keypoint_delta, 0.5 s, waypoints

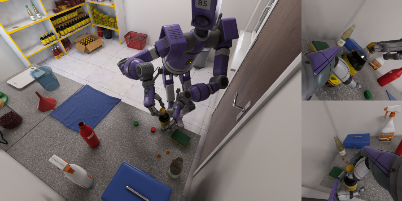R 59 591 434, 63 74 -21, -45 14 -88, 20, tips 15 30 124, 23 65 125, 7 65 125, -10 44 55. L 56 690 432, -93 26 -27, -28 0 96, 86, tips 15 4 124, 21 -97 125, 4 -97 125, -13 -98 121. Camera 1632, 0 76 65, 100 0 0

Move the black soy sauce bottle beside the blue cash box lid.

R500486500493502487506498512t502531487i498486495m499484493r500499500 L557468521498500495508500489t500501500i500500500m500500500r500501500
